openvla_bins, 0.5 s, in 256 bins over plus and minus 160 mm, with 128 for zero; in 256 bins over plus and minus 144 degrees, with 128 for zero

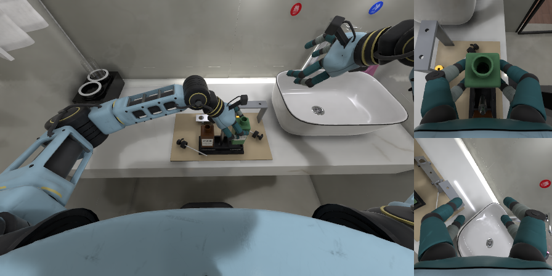R 280 -215 397, -25 -30 92, 51 -85 -14, 69, tips 19 -43 131, 19 42 132, -19 42 132, -19 -43 132. L 119 -38 502, 67 36 65, 2 87 -50, 43, tips 19 29 130, 19 -30 131, -19 -30 131, -19 30 131. Camera 563, 0 -50 -86

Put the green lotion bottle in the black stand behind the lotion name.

128 128 128 128 128 128 158 128 128 128 128 128 128 128 128 128 128 128 128 127 130 131 128 128 128 65 128 128 128 128 128 128 128 128 128 128 128 128
